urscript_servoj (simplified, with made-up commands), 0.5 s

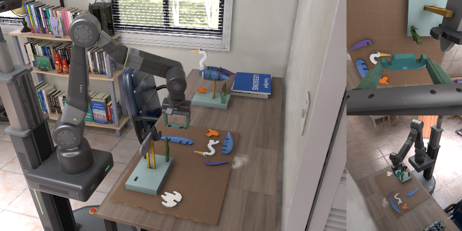R joints -25 25 87 12 68 -76, 475 174 236, -7 18 -98, -99 -12 5, 83. Torso joints 417. Base. Camera 835 -877 952, -29 81 -52, 95 32 -3
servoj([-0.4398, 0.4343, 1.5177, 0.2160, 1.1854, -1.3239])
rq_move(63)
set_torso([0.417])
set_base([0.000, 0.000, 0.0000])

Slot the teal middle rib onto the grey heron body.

servoj([-0.6161, 0.2548, 1.6232, -0.1473, 1.3345, -0.9556])
rq_move(86)
